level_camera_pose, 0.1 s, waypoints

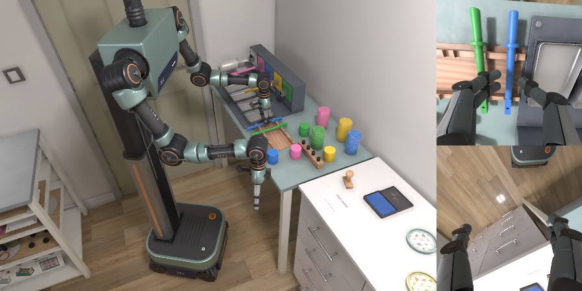R 57 988 819, 0 100 0, 22 0 98, 126, tips 0 -75 146, 12 74 147, -12 74 147. L 140 1078 1397, 0 100 0, -34 0 94, 28, tips 0 23 145, 12 -22 147, -12 -22 146. Base. Camera 1976, -7 66 74, 99 10 0
R514747455500600500522500598126t500500500i500500500m500500500 L535769599500600500466500594028t500500500i500500500m500500500 B500500500

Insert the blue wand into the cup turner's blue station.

L535775600500600500466500594017t500493500i500507500m500505500
